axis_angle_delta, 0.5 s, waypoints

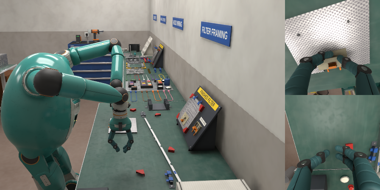R 382 -353 115, 1 0 -100, 100 1 1, 13, tips 0 -15 146, 12 14 146, -12 15 146. L 352 121 28, 0 3 -100, -29 -96 -2, 21, tips 0 20 144, 12 -6 141, -12 -30 147. Base. Camera 410 -1377 676, 6 95 -30, 100 -6 0

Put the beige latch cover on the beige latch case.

right position: 0.1 0.0 -0.1; rotation: -0.13 0.99 -0.08 0.1; gripper: 1.3; thumb: 0.0 0.0 0.0; index: 0.0 0.0 0.0; middle: 0.0 0.0 0.0
left position: 0.1 0.1 -0.2; rotation: -1.00 0.02 -0.01 0.4; gripper: 3.0; thumb: 0.0 0.6 0.0; index: 0.0 -0.6 0.0; middle: 0.0 -0.5 0.0
base: 0.0 0.0 0.0
